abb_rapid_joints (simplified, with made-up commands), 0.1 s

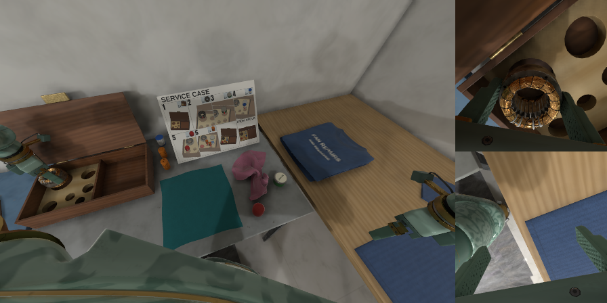R joints 79 86 -91 127 106 -92 45, 329 -383 165, -1 0 -100, 42 -91 0, 110. L joints 61 82 -100 40 143 -71 -48, 255 758 73, -2 -1 -100, -29 -96 2, 73. Torso joints 359. Base. Head 14 52. Camera 131 20 609, 60 16 -78, 25 -97 0
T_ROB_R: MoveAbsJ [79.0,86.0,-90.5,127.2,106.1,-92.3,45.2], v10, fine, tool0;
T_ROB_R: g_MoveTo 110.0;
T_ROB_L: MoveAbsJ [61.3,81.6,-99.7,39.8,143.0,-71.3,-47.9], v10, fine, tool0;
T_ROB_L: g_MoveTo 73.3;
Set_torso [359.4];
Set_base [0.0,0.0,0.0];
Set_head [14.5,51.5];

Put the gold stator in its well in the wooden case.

T_ROB_R: MoveAbsJ [78.9,86.1,-90.6,127.2,106.1,-92.2,45.1], v10, fine, tool0;
T_ROB_L: MoveAbsJ [59.6,80.2,-99.7,37.9,144.4,-70.5,-49.1], v80, fine, tool0;
T_ROB_L: g_MoveTo 63.2;
Set_base [0.1,0.0,0.0];
Set_head [14.5,51.4];
